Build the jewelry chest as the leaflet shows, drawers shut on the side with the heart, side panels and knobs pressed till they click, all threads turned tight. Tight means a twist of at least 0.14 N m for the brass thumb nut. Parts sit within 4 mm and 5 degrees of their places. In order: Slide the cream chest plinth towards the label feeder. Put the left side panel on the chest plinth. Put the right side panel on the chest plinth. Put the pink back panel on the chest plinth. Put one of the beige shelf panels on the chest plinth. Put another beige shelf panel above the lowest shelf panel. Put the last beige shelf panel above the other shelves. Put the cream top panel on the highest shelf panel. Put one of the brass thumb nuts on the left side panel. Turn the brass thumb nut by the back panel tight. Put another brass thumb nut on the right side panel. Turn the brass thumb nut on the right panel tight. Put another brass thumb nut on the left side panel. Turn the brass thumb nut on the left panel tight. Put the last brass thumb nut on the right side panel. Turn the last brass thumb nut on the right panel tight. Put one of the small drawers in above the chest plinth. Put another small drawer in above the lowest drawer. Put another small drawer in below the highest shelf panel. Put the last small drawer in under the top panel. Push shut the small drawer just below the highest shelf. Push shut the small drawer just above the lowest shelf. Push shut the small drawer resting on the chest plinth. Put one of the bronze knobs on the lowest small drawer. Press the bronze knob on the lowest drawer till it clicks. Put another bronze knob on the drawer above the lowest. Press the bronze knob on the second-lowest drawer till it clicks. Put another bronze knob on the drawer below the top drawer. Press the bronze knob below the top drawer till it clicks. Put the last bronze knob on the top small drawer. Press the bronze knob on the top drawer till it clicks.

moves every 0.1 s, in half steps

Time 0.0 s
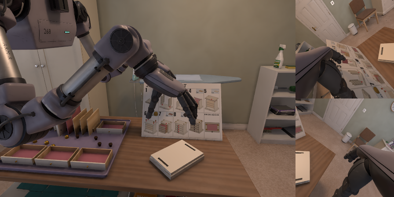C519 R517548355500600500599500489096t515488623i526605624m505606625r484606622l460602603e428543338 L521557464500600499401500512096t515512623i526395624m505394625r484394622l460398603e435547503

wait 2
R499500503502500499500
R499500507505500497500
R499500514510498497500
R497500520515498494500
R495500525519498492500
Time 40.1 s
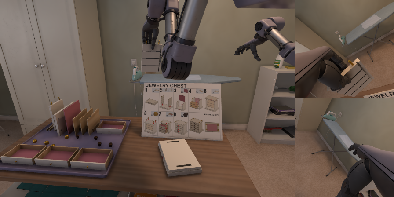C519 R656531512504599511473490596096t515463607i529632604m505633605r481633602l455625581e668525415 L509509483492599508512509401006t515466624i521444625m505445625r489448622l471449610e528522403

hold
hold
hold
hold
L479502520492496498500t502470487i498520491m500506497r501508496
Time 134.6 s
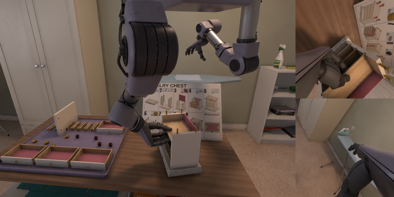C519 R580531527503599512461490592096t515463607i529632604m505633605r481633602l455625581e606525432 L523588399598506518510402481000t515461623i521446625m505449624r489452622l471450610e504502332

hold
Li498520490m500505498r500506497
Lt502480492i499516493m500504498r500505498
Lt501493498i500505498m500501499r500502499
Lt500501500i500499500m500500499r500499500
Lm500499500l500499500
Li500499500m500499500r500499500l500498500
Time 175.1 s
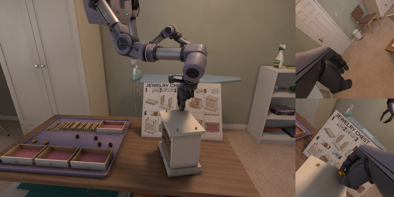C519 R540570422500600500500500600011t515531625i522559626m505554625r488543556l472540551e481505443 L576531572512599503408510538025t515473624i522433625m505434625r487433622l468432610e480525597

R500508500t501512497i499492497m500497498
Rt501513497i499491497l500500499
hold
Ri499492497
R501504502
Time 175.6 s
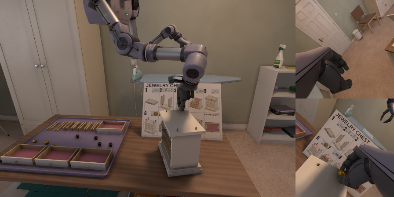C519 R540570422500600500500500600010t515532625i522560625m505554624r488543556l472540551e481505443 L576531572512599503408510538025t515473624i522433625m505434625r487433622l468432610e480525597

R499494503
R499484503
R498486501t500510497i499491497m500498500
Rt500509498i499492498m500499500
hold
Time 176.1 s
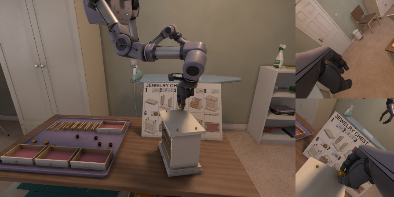C519 R540568422500600500500500600011t514532625i522560626m505555626r488543556l472540551e480505443 L576531572512599503408510538025t515473624i522433625m505434625r487433622l468432610e480525597

Rt502509498m500498499
R502500499l500500501
R504502498
R505504497
R505506497
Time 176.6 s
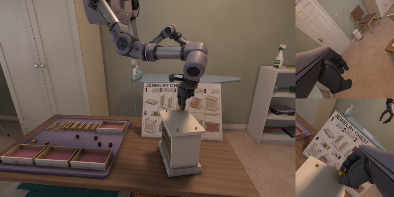C519 R540569422500600500500500600011t514531625i522560626m505555626r488543556l472540551e481505443 L576531572512599503408510538025t515473624i522433625m505434625r487433622l468432610e480525597

R502508499
R500508500
R500508500
hold
R500504500
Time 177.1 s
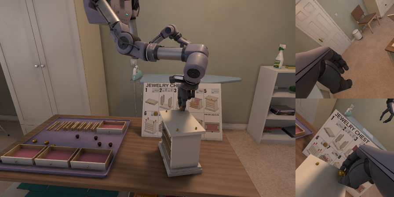C519 R541570422500600500500500600011t515532625i522560626m505555625r488543556l472540551e482504443 L576531572512599503408510538025t515473624i522433625m505434625r487433622l468432610e480525597

Rt501511497i499491497
R499502498t501510497i499492497l500500499
Rt502511497i499491497m500497499
R499502498t502512496i499490496m500496498
R499504498500504500500i499489496
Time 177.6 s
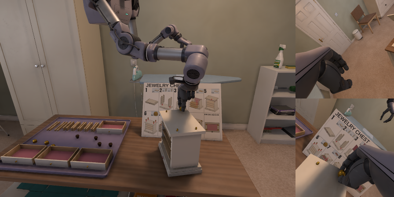C519 R540571422500600500500500600010t514533625i522560626m505555626r488543556l472540551e482504443 L576531572512599503408510538025t515473624i522433625m505434625r487433622l468432610e480525597

R499504498498540501500
R498502496498582501500
R496502497500608500500t502513496i499488496
R496500497501612497500t502515496i499487496m500495498
R495500498501612497500t503517495i499486495
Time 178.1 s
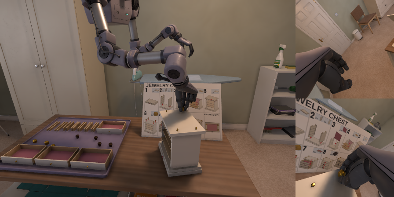C519 R540571421499600500571501571009t514533625i522560626m505554625r488543556l472540551e460514443 L576531572512599503408510538025t515473624i522433625m505434625r487433622l468432610e480525597

R496502500499612498500
R496502502500614500500m500494497
R496502502499612498500
R496502502499610498500
R496502505499612498500
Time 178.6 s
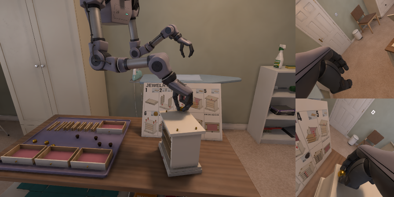C519 R540571421500600501597501477009t514533625i522560626m505554625r488543556l472540551e445523460 L576531572512599503408510538025t515473624i522433625m505434625r487433622l468432610e480525597

R497502504499612498500
R498502505498610501500
R498502505498612501500
R501502506498614501500
R501500506498612501500
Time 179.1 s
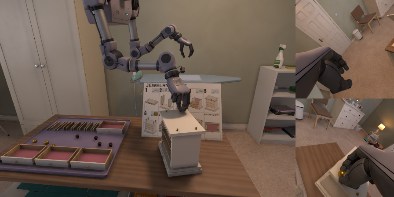C519 R539571422500600501532500405009t514533625i522560626m505554625r488543556l472540551e456524480 L576531572512599503408510538025t515473624i522433625m505434625r487433622l468432610e480525597

R503500505499614503500
R503500505499614503500
R505500504498612501500
R505500504500612500500
R506500503500612500500
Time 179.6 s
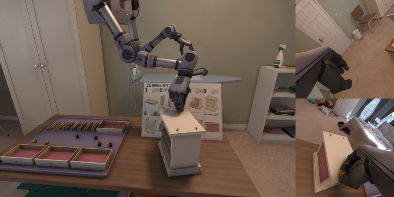C519 R540571422501600500436500423009t514533625i522560625m505554625r488543556l472540551e479515477 L576531572512599503408510538025t515473624i522433625m505434625r487433622l468432610e480525597

R505500502501612502500t505516495m500496498
R504500500501608502500
R503498501501572502500
hold
R500500500503506501500
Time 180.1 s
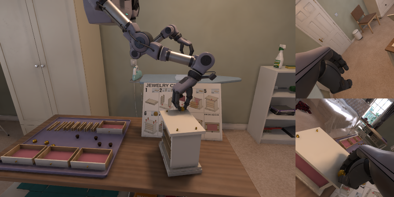C519 R540571423500600499403500474009t515533625i522560626m505553625r488543556l472540551e497502467 L576531572512599503408510538025t515473624i522433625m505434625r487433622l468432610e480525597

Rt503514496i499487495m500497499
Rt503512497i499489496m500499500
Rt502510497i499491497
R502500499500502500500t501504499i500497499m500499499
R501500497499504498500t500501500i500501500m500500499
R502496495499504498500t500499500m500501500
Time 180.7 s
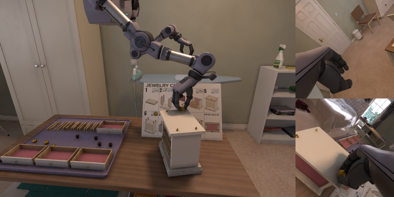C519 R540571422500600500403500476011t515532625i522561626m505554625r488543556l472540551e497501466 L576531572512599503408510538025t515473624i522433625m505434625r487433622l468432610e480525597

R501494493500498500500
R502494492500462500500i500501500m500501500
R503496494500418500500t501498500i500502500m500503500
R500500500500396500500t501495499i501506500m500509499r500499502l500499502
R498500501498388501500t501494499m500513499r500498506l501498505
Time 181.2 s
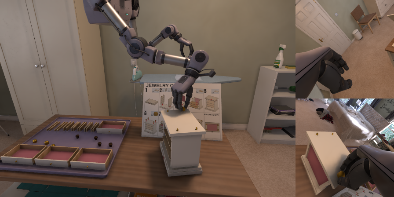C519 R541570421500600501424501435019t515528625i522564626m505559625r488543556l472540551e488510473 L576531572512599503408510538025t515473624i522433625m505434625r487433622l468432610e480525597

R498500501497386499500t500497500i500503500m500509500r500497507l501498506
R498500501499388498500t500501500r500498506l500499505
R498502501499386498500m500499501r500499504l500500504
R499502503499388498500m500499500
R499500503499388498500r500500502
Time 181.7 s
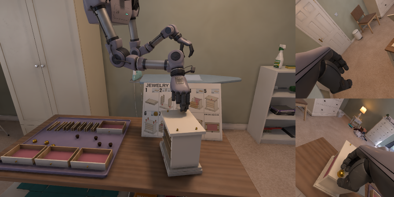C519 R541570422499600501517501401026t516527624i522567626m505567626r489540565l473538559e463522481 L576531572512599503408510538025t515473624i522433625m505434625r487433622l468432610e480525597

R498500501499388498500
R497500499501388497500
R498500501501386497500
R500498500502386499500
R500500500502388499500
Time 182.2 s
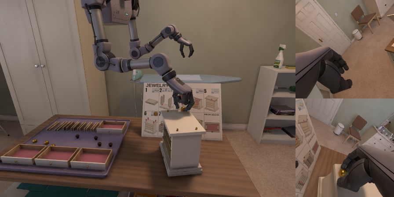C519 R540571422499600499593501463025t516527624i522567626m505567625r489540566l473538559e447524468 L576531572512599503408510538025t515473624i522433625m505434625r487433622l468432610e480525597

R500498500504388498500
R498500501504386500500
R500498500504386500500
R499498498504388500500
R499498498504386500500
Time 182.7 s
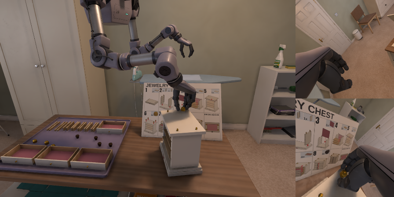C519 R540571422499600498580501559026t516527624i522567626m505567625r489540566l473538559e453517446 L576531572512599503408510538025t515473624i522433625m505434625r487433622l468432610e480525597

R499498498503386501500
R500498500503390501500
R500498500503388501500
R503496501502386504500
R503496501502394504500
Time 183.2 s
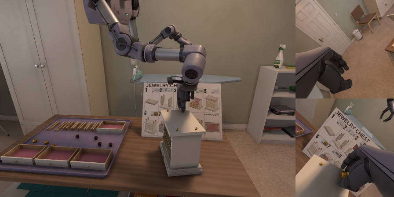C519 R540571421501600499492501600025t516527624i522567626m505567625r489540566l473538559e484503443 L576531572512599503408510538025t515473624i522433625m505434625r487433622l468432610e480525596

R500496504502426504500
hold
R496500502499494503500
hold
hold
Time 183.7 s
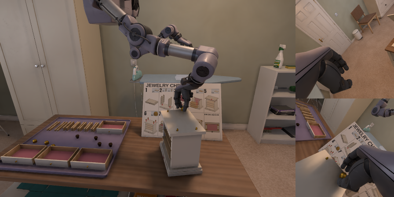C519 R540570421500600500460500592025t516527624i522567626m505567625r489540566l473538559e495495446 L576531572512599503408510538025t515473624i522433625m505434625r487433622l468432610e480525597

R504502500500502500500t499501500i500497500m500499500
R506506499500504500500t499505500i499494500m500495500
R506504499500504500500t500505500i499494500
R503502501500504500500t500505500i499493500m500495500
R502500499500504500500t501500500i499493500m500495500
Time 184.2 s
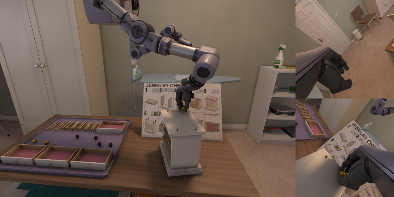C519 R541571421500600500463500593016t515531625i522561626m505562625r489540566l473538559e497492445 L576531572512599503408510538025t515473624i522433625m505434625r487433622l468432610e480525597

R500500500500510500500i500498499m500495500
R502500499498540501500m500495500
R500502500500572500500t500508498i499493498m500498499r500500499
R499502498500594500500t501514496i499489497m500495496r500500497l500500498
R498500496499604498500t501519494i499487496m500492495
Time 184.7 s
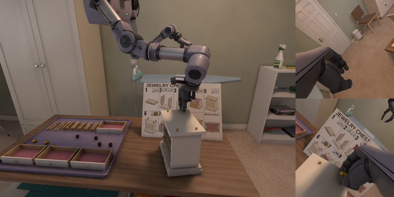C519 R541571421499600499508501600012t515532624i521559626m505560626r489540565l473538559e482504443 L576531572512599503408510538025t515473624i522433625m505434625r487433622l468432610e480525597

R499500498501608497500t502517495r500500497l500500498
R497500499501612497500r500500497l500500498
R499498498501612497500t503516495r500500497l500500498
R499500498499610498500r500500497l500500498
R499500498499612498500
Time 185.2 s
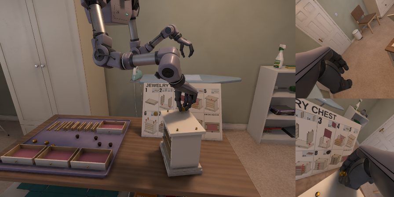C519 R541571422499600500587501548011t514533624i521559626m505560625r489540560l473538555e452518447 L576531572512599503408510538025t515473624i522433625m505434625r487433622l468432610e480525597

R499498498499612498500r500501497l500501498
R497500499499612498500
R497500499497610499500
R499498498497610499500t504516495i499487496m500492497r500501499l500501498
R499500498498612501500
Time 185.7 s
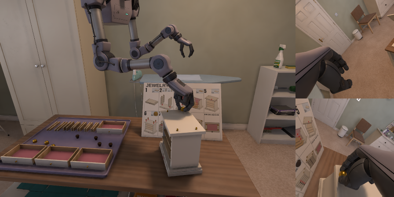C519 R541571422500600501587501451011t515533624i521559626m505559625r488541557l473539553e448525470 L576531573512599503408510538025t515473624i522433625m505434625r487433622l468432610e480525597

R499500498498610501500
R499500498496610502500m500493497r500501499l500501499
R500500500496612502500
R500500500498610501500
R500500500499610503500
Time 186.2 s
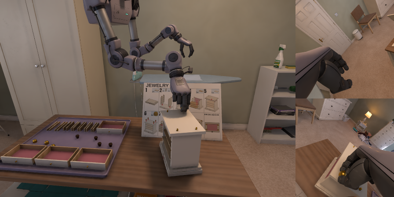C519 R541571421501600501517501401011t516532624i521558626m505559625r488542556l472540551e465521481 L576531572512599503408510538025t515473624i522433625m505434625r487433622l468432610e480525597

R500500500499612503500
R500500500499610503500
R501498502501608502500
R501498502501610502500
R500498500503610501500
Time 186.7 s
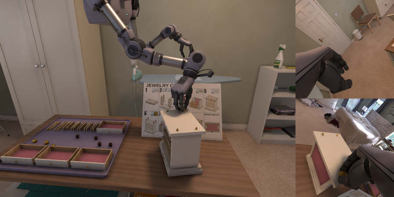C519 R541571421501600499419500441011t515532624i521558626m505559625r488542556l472540551e490508472 L576531572512599503408510538025t515473624i522433625m505434625r487433622l468432610e480525597

R501498502503582501500
R501498502503540501500
hold
Rm500494497r500501500
Rt502516495m500495498
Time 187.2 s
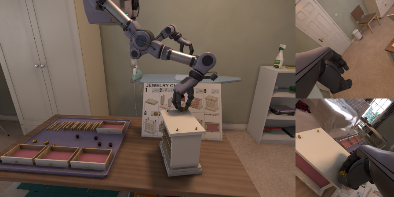C519 R541571421500600500403500475011t516532624i521558626m505559625r488543556l472540551e498500465 L576531572512599503408510538025t515473624i522433625m505434625r487433622l468432610e480525597

Rt501508498i500494498m500497499
R503498501500502500500t500499500i500500499m500499500r500499500
R502496499500504500500i500501500m500501500
R501496497500504500500t500499500
R501496497500476500500i500501500m500501499
R502498499500430500500t500498500m500501499
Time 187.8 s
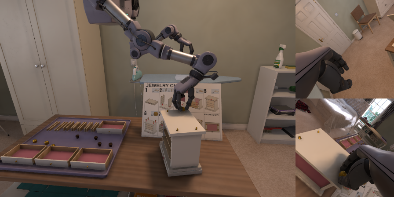C519 R541570421500600500404500471015t515531625i522560626m505562626r488542556l472540551e498500466 L576531572512599503408510538025t515473624i522433625m505434625r487433622l468432610e480525597

R499502503502398499500t500495500i500505500m500504499r500500501l500500501
R499502503500388500500t500495500i501508500m500506500r500499505l500499504
R498500501498388501500t500497500i501506499m500505500r500498506l501497506
R499500503497388499500t500500499i500503499m500502500r500498506l501498506
R498500501499388498500t500501500r500499505
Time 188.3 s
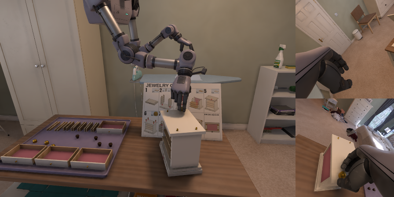C519 R542570421500600501471500404026t515526624i522567626m505567625r489540562l473538557e475518479 L576531572512599503408510538025t515473624i522433625m505434625r487433622l468432610e480525597

R498500501499388498500r500500504l500500502
R498500501499388498500i500499500
R498502501499386498500l500500501
R498500501499386498500
R499500498501388497500
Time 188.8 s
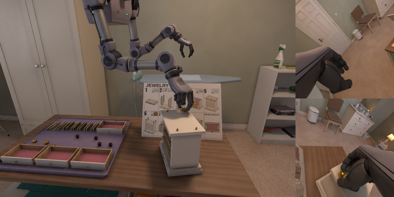C519 R541571422499600500566501425025t515527625i522567625m505567625r489540566l473538559e453524477 L576531572512599503408510538025t515473624i522433625m505434625r487433622l468432610e480525597

R499500498502388499500
R499498498502388499500
R498498501504388498500
R498498501504388498500
R499500498504386498500
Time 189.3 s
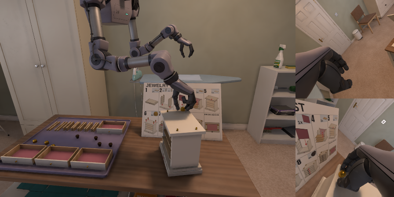C519 R541571422499600499599501517025t515527625i522567625m505567625r489540566l473538559e447521454 L576531572512599503408510538025t515473624i522433625m505434625r487433622l468432610e480525597

R501498497504388498500
R501498497503386501500
R499498498503390501500
R500498500503386501500
R501498497503386501500
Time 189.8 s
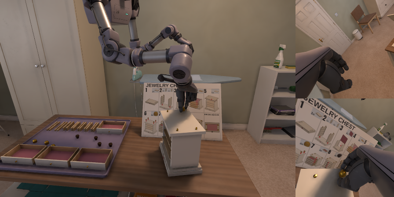C519 R541571421500600499546501589025t515527625i522567625m505567625r489540566l473538559e469510442 L576531572512599503408510538025t515473624i522433625m505434625r487433622l468432610e480525597

R503498501501392502500
R503498501501394502500
R499498503500416504500
R499494503500454504500
R498496501499484503500
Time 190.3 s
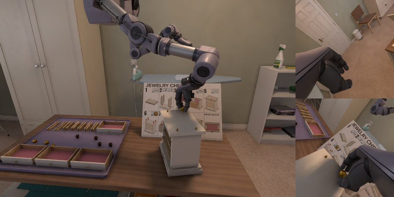C519 R541570421500600500461500592025t515527625i522567625m505567625r489540566l473538559e496493445 L576531572512599503408510538025t515473624i522433625m505434625r487433622l468432610e480525597

hold
hold
R501504502500502500500t500504500i500497500m500497500
R499506503500504500500t500505500i500495500m500495500
R498506501500504500500t500505500i500495500m500495500
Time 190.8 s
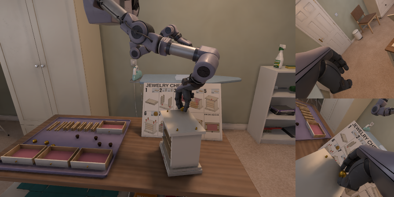C519 R541571421500600500461500592020t515530625i522564625m505565625r489540566l473538559e496493445 L576531572512599503408510538025t515473624i522433625m505434625r487433622l468432610e480525597

R500502500500504500500t500505500i499495500m500495500
R500500500500504500500t499500500i499495500m500495500
R500500500500512500500t500499500i500499500m500495500
R500502500500544500500t500506498i500497499m500499499
R500502500500578500500t501514496i500495498m500497498r500500498l500500498
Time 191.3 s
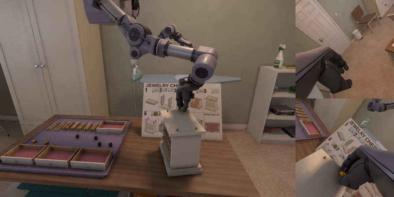C519 R541571421500600499475500597014t515531625i522561626m505560626r489540566l473538559e492497445 L576531572512599503408510538025t515473624i522433625m505434625r487433622l468432610e480525597

R497502499500600500500t502519494i499491497m500494496r500500497
R500500500502606499500m500492496l500500497
R501500502501610497500i499491497r500500497
R501500502501612497500r500500497l500500498
R501500502501610497500l500500498
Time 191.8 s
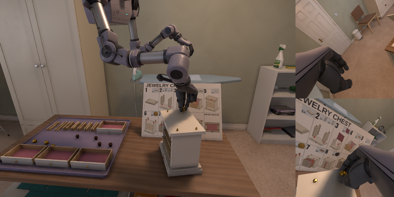C519 R541572422499600499564501576011t514534624i522560625m505560625r489540561l473538556e461514444 L576531572512599503408510538025t515473624i522433625m505434625r487433622l468432610e480525597

R501500502501612497500r500500497l500500498
R501500502499612498500
R503500501499612498500r500501497l500501498
R502500499499614498500
R502498499497612499500
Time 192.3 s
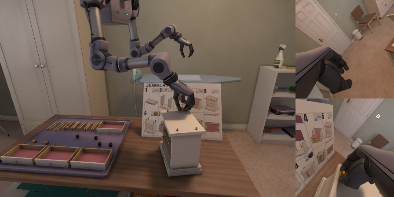C519 R541572422499600502599501485011t515534624i522560625m505560625r488541557l473539553e446523461 L576531572512599503408510538025t515473624i522433625m505434625r487433622l468432610e480525597

R504498498496610500500t503516495r500501499l500501498
R504500498496612500500
R501498497498610501500
R501498497498612501500
R503500496496612502500
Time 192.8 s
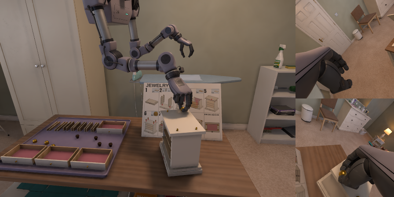C519 R541572422501600502542501409011t515534624i522560625m505560624r488542556l472540551e457524479 L576531572512599503408510538025t515473624i522433625m505434625r487433622l468432610e480525597

R501498497496612502500
R501498497499610503500
R500498496499610503500
R500498496499610503500
R498498496499612503500
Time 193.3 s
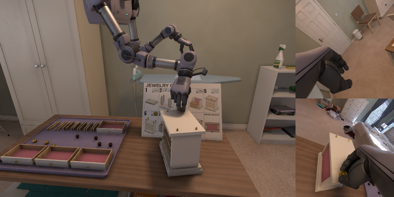C519 R542572422501600500445501416011t514533624i522559625m505560624r488542556l472540551e481514477 L576531572512599503408510538025t515473624i522433625m505434625r487433622l468432610e480525597

R498498496501610502500
R498498496501608502500
R496498497502576504500t505517494m500494498r500501499l500501500
R497498499502534504500
R497498499
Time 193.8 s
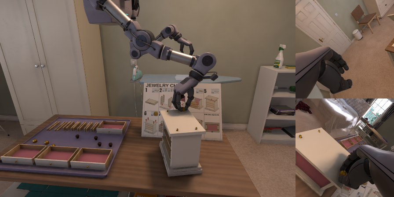C519 R541572421500600499403500475011t515534624i522559625m505560625r488543556l472540551e498500465 L576531572512599503408510538025t515473624i522433625m505434625r487433622l468432610e480525597

hold
Rt503515495i499493497
R501498497502502499500t501506498i500497499m500498499
Rt500499500i500501500m500501500
R501496497500504500500
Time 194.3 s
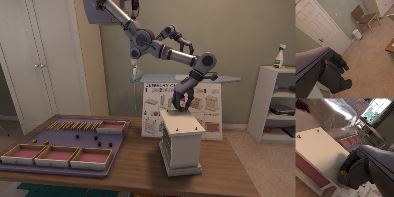C519 R541572421500600500403500476012t515533624i522560625m505560625r488543555l472541551e499499465 L576531572512599503408510538025t515473624i522433625m505434625r487433622l468432610e480525597

R501494497500500500500i500501500
R501496497500466500500t501500500i500501500m500501500
R500500500500422500500t500498500i500502500m500501499
R498502505500394500500t500495500i501506500m500505499r500499502l500499502
R500502504500390500500m500505500r500498506l501498505
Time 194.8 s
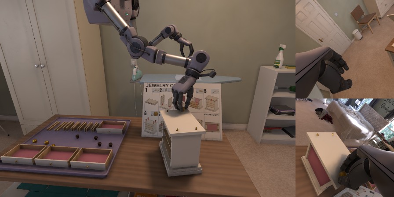C519 R541571421500600500424500435019t515530625i522563625m505564625r488543556l472540551e488509472 L576531572512599503408510538025t515473624i522433625m505434625r487433622l468432610e480525597

R499500503500388500500m500503501r500497507l501497505
R499500503500386500500r500498506l500498505
R497502504499384498500r500499505l500499504
R498502501499386498500
R498500501499388498500
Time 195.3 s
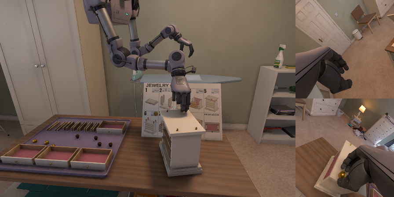C519 R541571422499600501514501401025t515527624i522567625m505567626r489540565l473537559e464522481 L576531572512599503408510538025t515473624i522433625m505434625r487433622l468432610e480525597

R500500500499386498500
R498500501499386498500
R498500501501386497500
R498500501502384499500
R500498500502388499500
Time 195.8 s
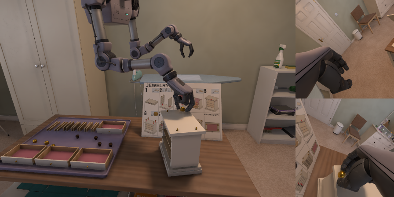C519 R541571422499600499592501461025t515527624i522567625m505567626r489540566l473537559e447524468 L576531572512599503408510538025t515473624i522433625m505434625r487433622l468432610e480525597

R500498500504388498500
R500498500504386498500
R500498500504388498500
R500498500504388498500
R499498498502388499500
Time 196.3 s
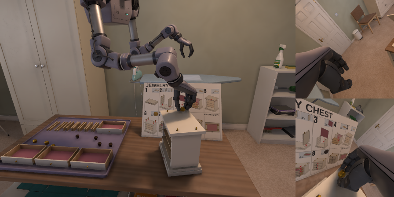C519 R541571422499600499581501558025t515527624i522567625m505567626r489540566l473537559e454517446 L576531572512599503408510538025t515473624i522433625m505434625r487433622l468432610e480525597

R500498500503388501500
R503498501503386501500
R502498499503386501500
R503498501501390502500
R503498501501394502500
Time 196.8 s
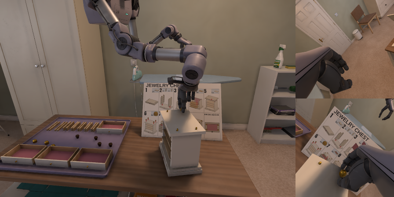C519 R541571421501600499494501600025t515527624i522567625m505567626r489540566l473537559e484502443 L576531572512599503408510538025t515473624i522433625m505434625r487433622l468432610e480525596

R502496504501422502500
R500496504501460502500
hold
R498500501
hold
